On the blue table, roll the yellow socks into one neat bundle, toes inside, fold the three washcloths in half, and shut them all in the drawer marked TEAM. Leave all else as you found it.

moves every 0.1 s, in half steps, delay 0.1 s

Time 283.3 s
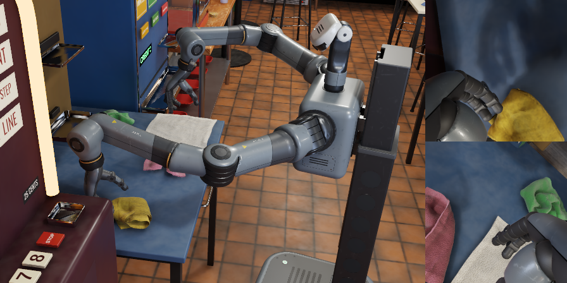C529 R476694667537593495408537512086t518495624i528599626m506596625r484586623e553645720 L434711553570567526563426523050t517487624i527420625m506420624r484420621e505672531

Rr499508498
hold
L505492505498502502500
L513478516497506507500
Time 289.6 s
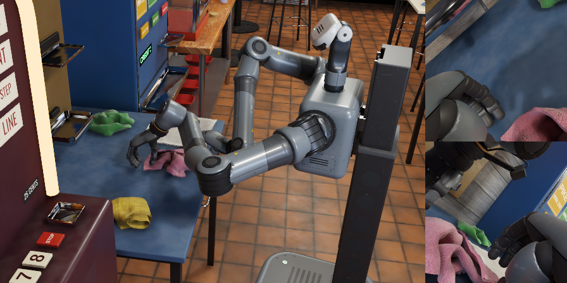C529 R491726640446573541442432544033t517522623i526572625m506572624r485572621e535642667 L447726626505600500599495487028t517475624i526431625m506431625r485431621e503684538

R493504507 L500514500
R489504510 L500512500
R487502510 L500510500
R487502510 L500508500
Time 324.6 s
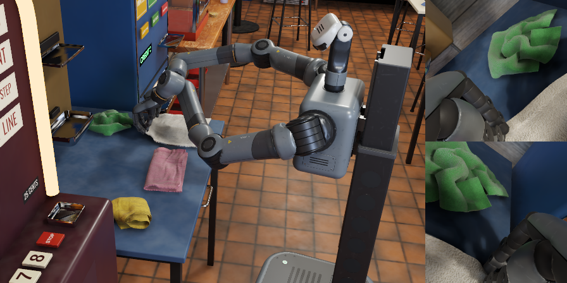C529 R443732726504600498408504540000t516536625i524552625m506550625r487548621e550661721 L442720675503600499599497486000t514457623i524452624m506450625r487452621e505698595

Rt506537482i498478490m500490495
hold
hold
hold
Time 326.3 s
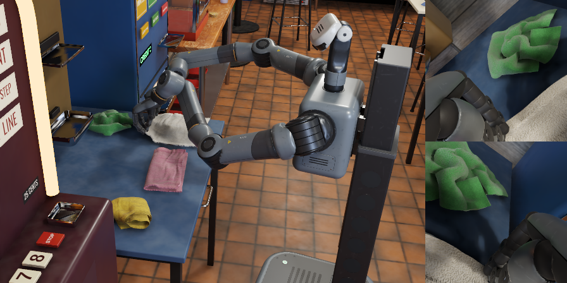C529 R444730726504600498408505538000t514544622i524548624m506550625r487548621e551660722 L442720676503600499599497486000t514457623i524452624m506450625r487452621e505698595

R514470500502492500500
R512472502500492500500
R510474500500494500500
R508480501500496500500
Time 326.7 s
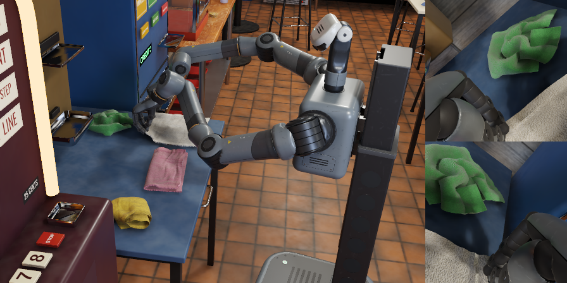C529 R447724726503600499406503533000t514544622i524548624m506550625r487548621e554655725 L442720676503600499599497486000t514457623i524452624m506450625r487452621e504698595

R506486499500496500500t503502500i500501500m500500499r500504500
hold
Rt503510496i500495497m500497498
Rt503513494i499492496r500501500
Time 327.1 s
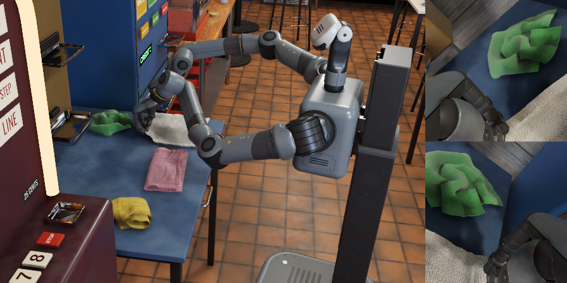C529 R448721726503600499405503530000t515543623i524551625m506551624r487550621e556654726 L442720676503600499599497486000t514457623i524452624m506450625r487452621e504698595

R500500500t502511495i499493497m500497498
Rt502508497i500495498m500498499
Rt501503498i500498499m500500499
R500502500t501495500i500505501m500506501r499507501
R500504500t500480501i502517502m500516502r499514501
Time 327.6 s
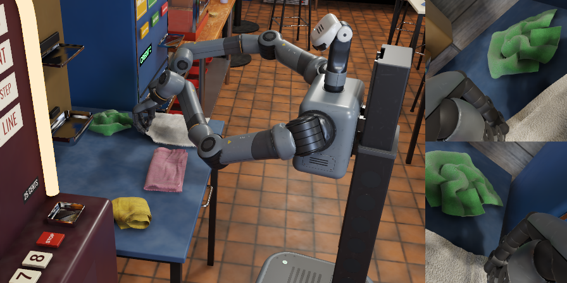C529 R448721726503600499405503530000t515544622i524552625m506552624r487552621e556654726 L442720676503600499599497486000t514457623i524452624m506450625r487452621e504698595

R500506498t500473501i502524501m500526501r498524500
R500508498500502500500t500475501i502522500m500519500
R498510498i501514499m500513499
R498510498500504500500t501494500r499506499
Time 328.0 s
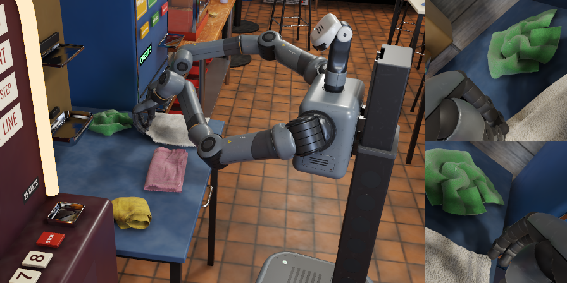C529 R448723726503600499405504531044t515516623i526577626m506576625r485575621e555654725 L442720676503600499599497486000t514457623i524452624m506450625r487452621e504698595

R498510498
R498510498500502502500
R500512498500502502500i500499500
R499512496500502500500
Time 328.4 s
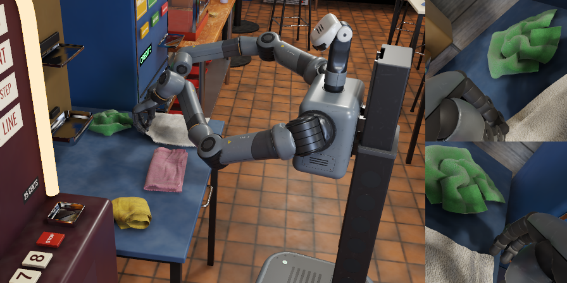C529 R447726726502600499406503533048t516514623i526579625m506579625r485578621e555655725 L442720676503600499599497486000t514457623i524452624m506450625r487452621e504698595

R497510496500502500500t501501500i500499499m500499499
R497510496500502500500
R498510498500504500500
R498510498
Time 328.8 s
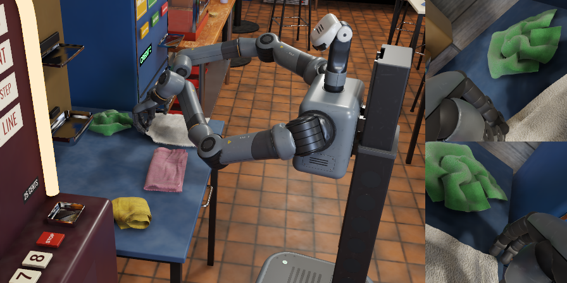C529 R447728725503600498406503535046t517515623i526578624m506578624r485578621e554656724 L442720676503600499599497486000t514457623i524452624m506450625r487452621e504698595

R498510498
R500510498500502500500
R500506500
R500504498
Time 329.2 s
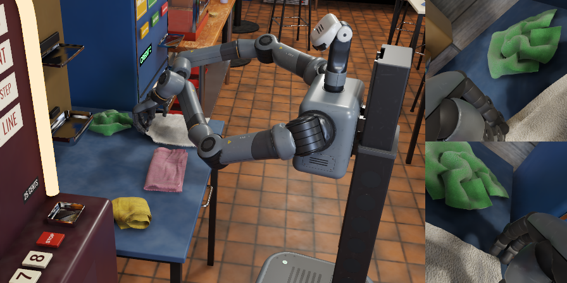C529 R446730725503600498407503536046t517515623i526578624m506578624r485578621e553657724 L442720676503600499599497486000t514457623i524452624m506450625r487452621e504698595

hold
hold
hold
R496500503
R492500503
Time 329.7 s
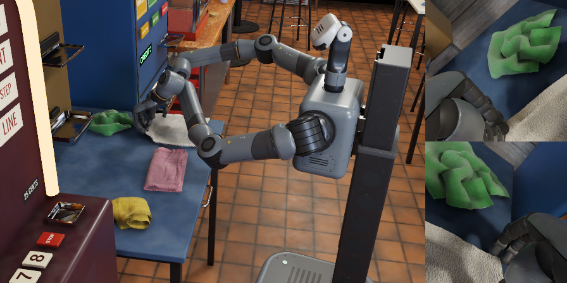C529 R446730725503600498407503536046t517515623i526578624m506578624r485578621e553657724 L442720676503600499599497486000t514457623i524452624m506450625r487452621e504698595

R490502502
R490502502
R494504501500500498500
R498506500
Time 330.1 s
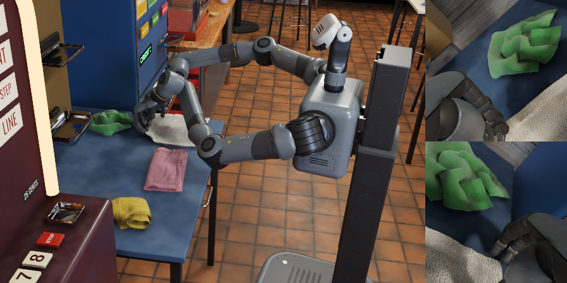C529 R444731725503600498407503536046t517515623i526578624m506578624r485578621e551659722 L442720676503600499599497486000t514457623i524452624m506450625r487452621e504698595

R500508500
R500506500
R500504500
hold
hold
